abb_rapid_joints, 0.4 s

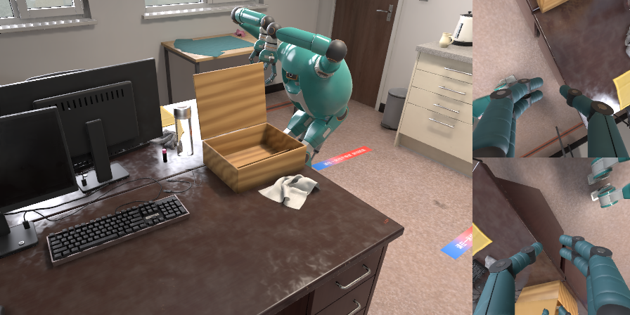R joints 154 45 -80 108 114 -89 -61, 396 29 241, 20 0 -98, -91 38 -19, 26, tips 0 -22 146, 12 21 147, -12 21 147. L joints 151 85 -90 113 -69 92 36, 482 225 244, 20 -1 -98, 90 -39 19, 25, tips 0 22 146, 12 -21 147, -12 -21 147. Torso joints 323. Base. Camera 1389 1673 810, -40 -76 -51, -89 46 1
T_ROB_R: MoveAbsJ [154.5,44.7,-80.4,108.1,114.4,-89.5,-61.2], vmax, fine, tool0;
T_ROB_R: g_MoveTo 25.7;
T_ROB_R: Set_thumb [0.0,-22.1,146.0];
T_ROB_R: Set_index [11.5,20.7,146.8];
T_ROB_R: Set_middle [-11.5,20.8,146.8];
T_ROB_L: MoveAbsJ [151.3,85.1,-90.4,113.1,-69.3,92.0,36.3], vmax, fine, tool0;
T_ROB_L: g_MoveTo 25.5;
T_ROB_L: Set_thumb [0.0,21.8,145.6];
T_ROB_L: Set_index [11.5,-20.7,146.6];
T_ROB_L: Set_middle [-11.5,-20.9,146.6];
Set_torso [322.9];
Set_base [0.0,0.0,0.0];

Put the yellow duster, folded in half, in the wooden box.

T_ROB_R: MoveAbsJ [154.5,44.5,-80.4,107.9,114.3,-89.5,-61.2], vmax, fine, tool0;
T_ROB_R: Set_thumb [0.0,-22.2,145.9];
T_ROB_R: Set_index [11.5,20.0,146.8];
T_ROB_R: Set_middle [-11.5,20.2,146.7];
T_ROB_L: MoveAbsJ [151.3,85.3,-90.4,113.1,-69.3,92.0,36.2], vmax, fine, tool0;
T_ROB_L: g_MoveTo 25.1;
T_ROB_L: Set_thumb [0.0,21.3,145.5];
T_ROB_L: Set_index [11.5,-20.0,146.5];
T_ROB_L: Set_middle [-11.5,-21.0,146.6];
Set_base [2.4,-9.1,0.3];
